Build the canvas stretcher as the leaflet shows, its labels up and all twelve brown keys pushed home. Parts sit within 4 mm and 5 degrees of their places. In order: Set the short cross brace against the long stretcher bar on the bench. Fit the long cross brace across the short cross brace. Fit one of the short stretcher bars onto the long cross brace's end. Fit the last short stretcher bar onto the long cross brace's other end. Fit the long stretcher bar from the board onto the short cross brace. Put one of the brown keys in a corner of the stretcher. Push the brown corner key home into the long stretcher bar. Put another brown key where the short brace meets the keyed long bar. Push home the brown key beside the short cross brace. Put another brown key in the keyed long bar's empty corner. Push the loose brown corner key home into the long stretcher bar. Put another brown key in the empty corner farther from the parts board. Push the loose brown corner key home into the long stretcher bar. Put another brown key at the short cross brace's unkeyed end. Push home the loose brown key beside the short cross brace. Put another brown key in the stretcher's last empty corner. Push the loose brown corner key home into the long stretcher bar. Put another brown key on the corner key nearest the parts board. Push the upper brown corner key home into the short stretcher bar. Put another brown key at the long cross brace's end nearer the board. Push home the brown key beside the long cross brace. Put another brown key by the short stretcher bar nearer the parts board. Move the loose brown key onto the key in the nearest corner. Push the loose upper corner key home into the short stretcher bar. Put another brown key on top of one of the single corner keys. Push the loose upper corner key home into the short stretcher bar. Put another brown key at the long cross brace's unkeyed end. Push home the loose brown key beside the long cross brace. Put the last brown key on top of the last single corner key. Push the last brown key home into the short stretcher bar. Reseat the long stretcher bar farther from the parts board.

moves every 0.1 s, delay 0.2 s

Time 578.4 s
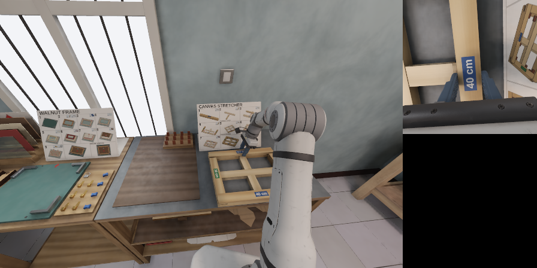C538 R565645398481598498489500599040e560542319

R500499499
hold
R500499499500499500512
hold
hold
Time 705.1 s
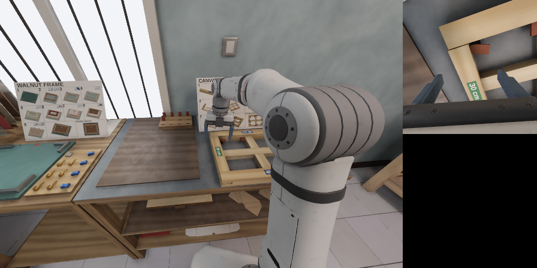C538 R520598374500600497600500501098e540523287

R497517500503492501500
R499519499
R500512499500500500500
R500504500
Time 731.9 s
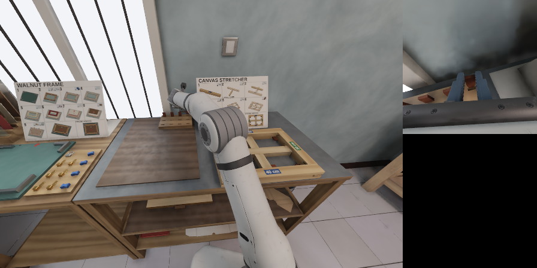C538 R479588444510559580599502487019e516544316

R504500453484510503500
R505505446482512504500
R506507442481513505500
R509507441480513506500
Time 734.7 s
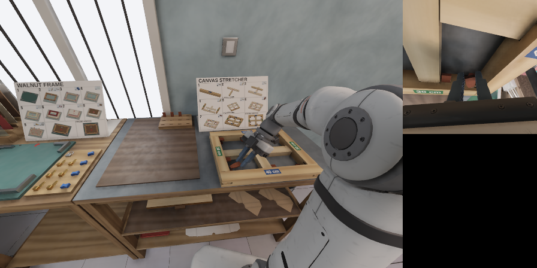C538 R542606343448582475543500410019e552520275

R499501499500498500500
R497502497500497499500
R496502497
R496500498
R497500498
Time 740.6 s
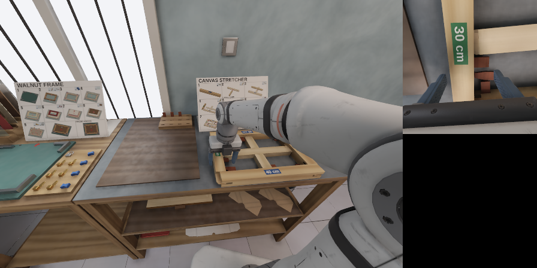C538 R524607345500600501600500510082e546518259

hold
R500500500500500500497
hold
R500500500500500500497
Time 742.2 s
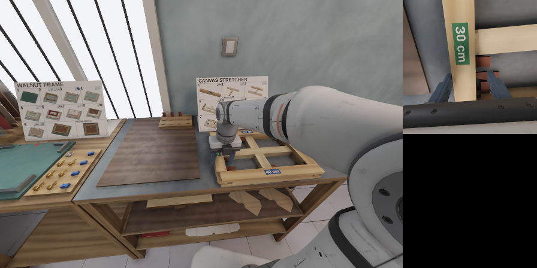C538 R524606345500600501600500510058e546518259

hold
R500499500500500500497
hold
R500500500500500500497
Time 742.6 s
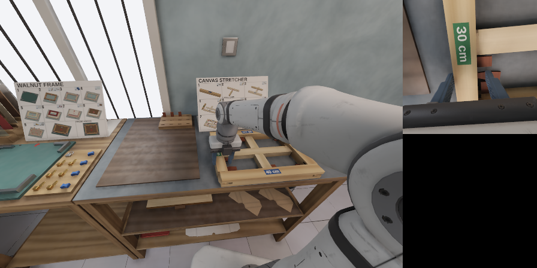C538 R524606345500600501600500510052e546518259

hold
R500500500500500500497
hold
R501500500500500500497
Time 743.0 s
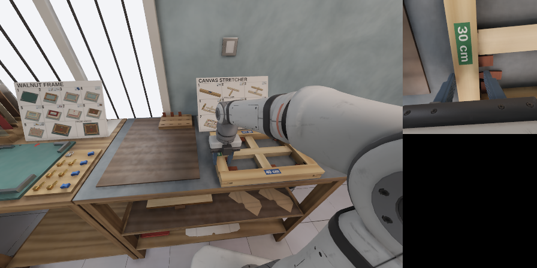C538 R524606345500600501600500510046e546518259

hold
R500500500500500500497
hold
R500500500500500500497
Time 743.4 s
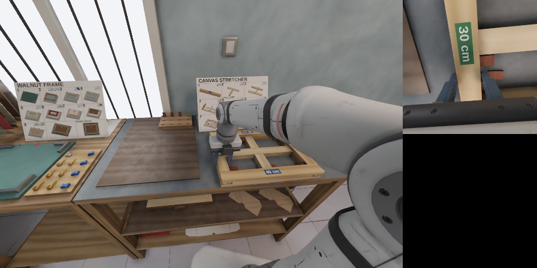C538 R524606345500600501600500510040e546518259

R500500500500500500507
hold
hold
hold
R500493500
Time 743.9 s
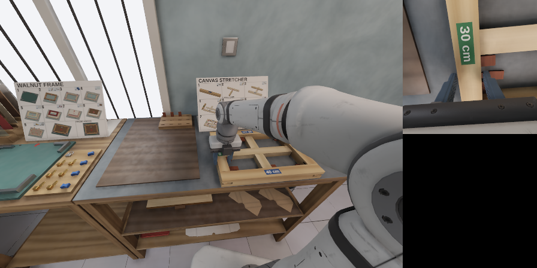C538 R524606345500600501599500510047e546518259

R500480500
R502475500500504500500
R505482499500512500500
R508492499500520500500
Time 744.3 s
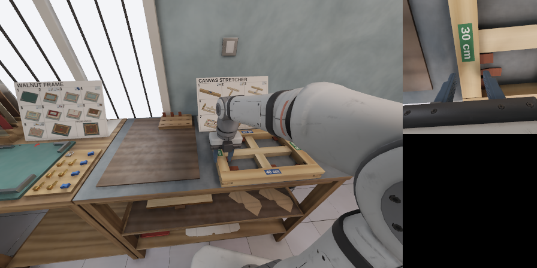C538 R524599345500600501600500505047e546518258

R510498499500526500500
R512500499499531499500
R514500499499534499500
R514500499500535500500
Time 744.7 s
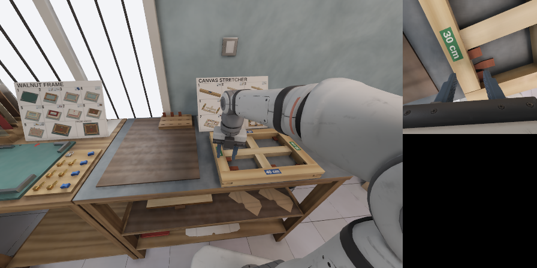C538 R529598345500600501593500464047e547518256

R514500499500536500500
R514500499500536500500
R514500499500535500500
R513499498500534500500
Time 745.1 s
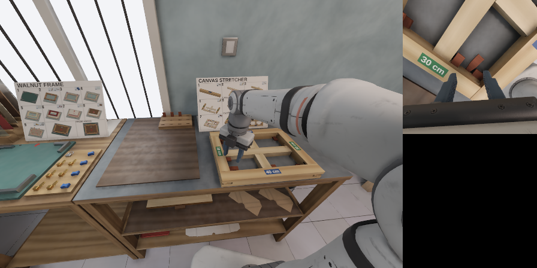C538 R535598344500600500567500425047e547518255

R512500498499532500500
R511500499499528500500
R509500499500523499500
R507500499500518499500
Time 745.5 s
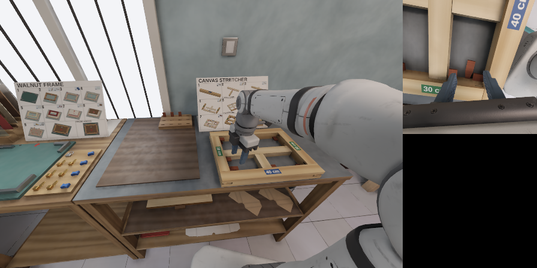C538 R540598344500600500525500403047e547518254

R505500500500512500500
R503500501500508500500
R501500500
hold
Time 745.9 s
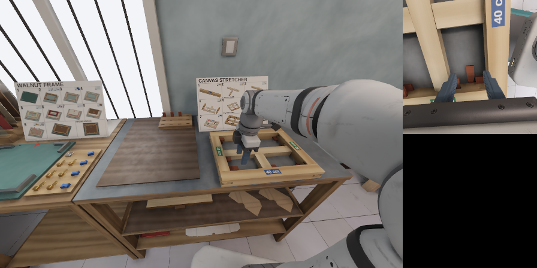C538 R542598344500600500503500400047e547518254

hold
R500509500500499500481
R500519500501499500500
R500522500
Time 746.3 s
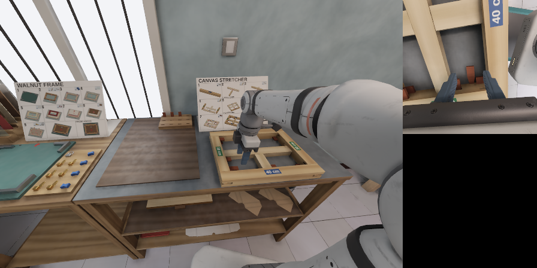C538 R542599344500600500504500400047e547518254

R500520499
R500517500
R500514500
R500513500
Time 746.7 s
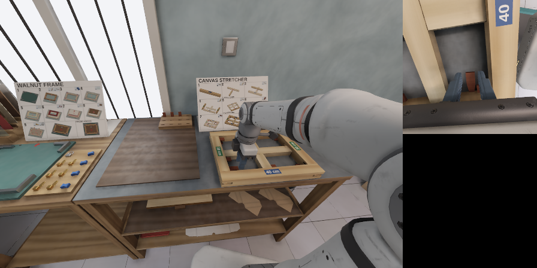C538 R542609344500600500504500400028e547518257

R500512500
R500507500
hold
hold
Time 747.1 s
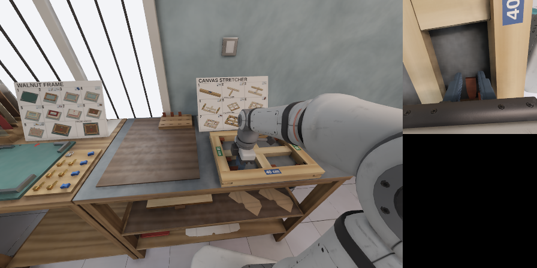C538 R542613344500600500504500400028e547518258

hold
R500500500500500500497
hold
hold
R500500500500500500497
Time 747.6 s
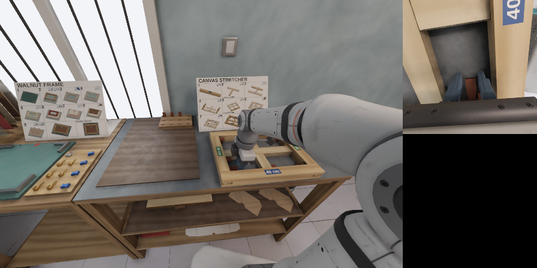C538 R542613344500600501504501400025e547518258

hold
R500500500500500500497
hold
R500499500500500500497
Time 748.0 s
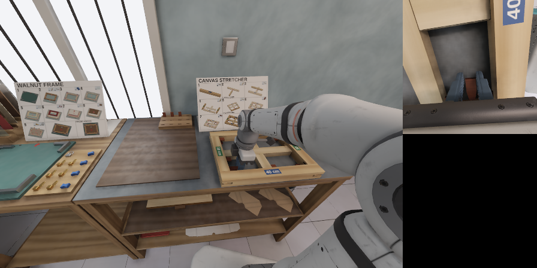C538 R542613344500600501504501400019e547518258

hold
hold
R501497500500500500496
R501492500500500500509
R501490500500499500500
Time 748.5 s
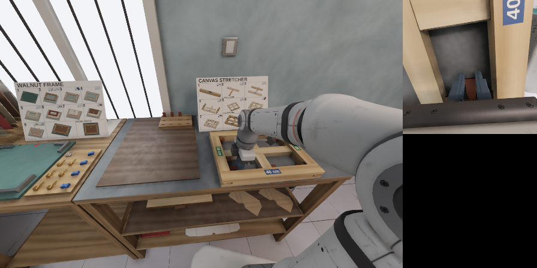C538 R542613344500600500504500400018e547518258

R501491501500497500500
R501493500500494500500
R501495499500491500500
R501496499500489500500
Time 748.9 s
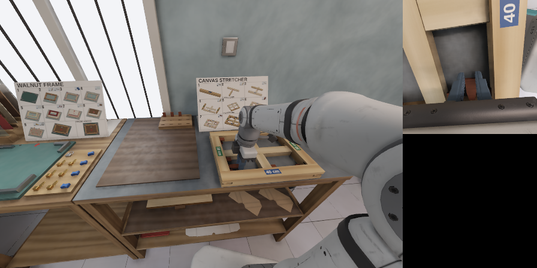C538 R543609344500600501508501400018e547518257

R501496499500488500500
R501496499500488500500
R501497498500487500500
R501497499500488500500
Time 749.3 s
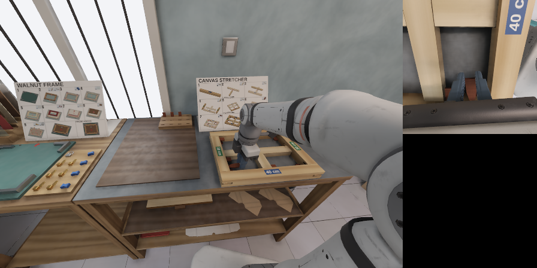C538 R543607343500600501524501403019e547518256

R501497499500491500500
R501498499500494500500
hold
R500500500
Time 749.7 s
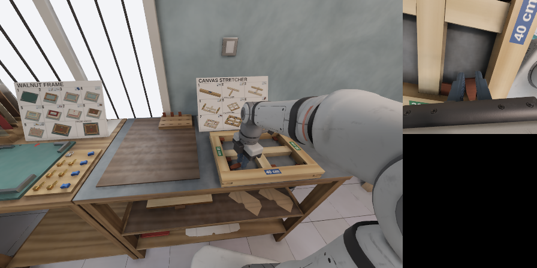C538 R544606343500600501540501408019e547518255

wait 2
R499501499
R497501497501500499500
R496501497
R496500498
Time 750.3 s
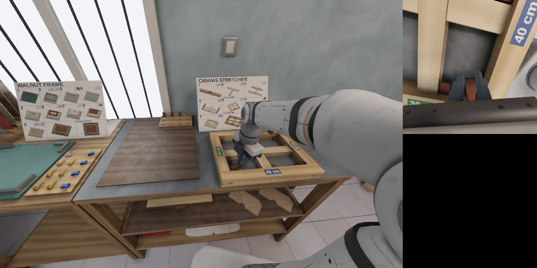C538 R543606343500600501540501408019e547518254

R497500499
R497500498
R496500498
R495500498
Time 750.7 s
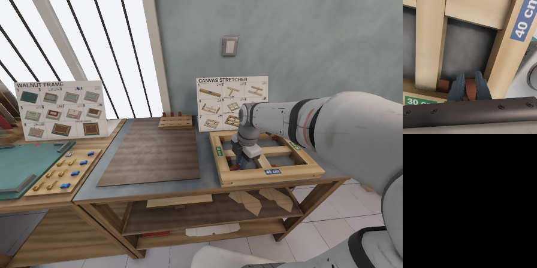C538 R542606342501600502540501409019e547518253

R494499498
R494499497
R496500498
hold
